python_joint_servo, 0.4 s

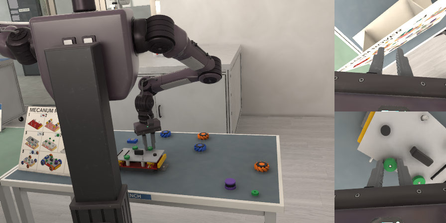R joints 48 37 -87 106 -75 -38 128, 318 -110 878, -1 0 -100, -42 91 0, 24. L joints 127 66 -125 128 -80 10 92, 373 273 1132, 0 0 -100, -84 -54 0, 22. Torso joints 885. Base. Camera -987 -320 1482, 94 8 -32, 6 -99 -9
right.servo_j([0.840, 0.645, -1.525, 1.847, -1.311, -0.659, 2.234])
right.gripper.move(0.024)
left.servo_j([2.215, 1.145, -2.186, 2.240, -1.400, 0.182, 1.601])
left.gripper.move(0.022)
torso.move(0.885)
base.move(0.000, 0.000, 0.000)

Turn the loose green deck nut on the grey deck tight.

right.servo_j([0.838, 0.641, -1.529, 1.840, -1.306, -0.661, 2.222])
right.gripper.move(0.039)
left.servo_j([2.216, 1.145, -2.185, 2.241, -1.401, 0.183, 1.602])
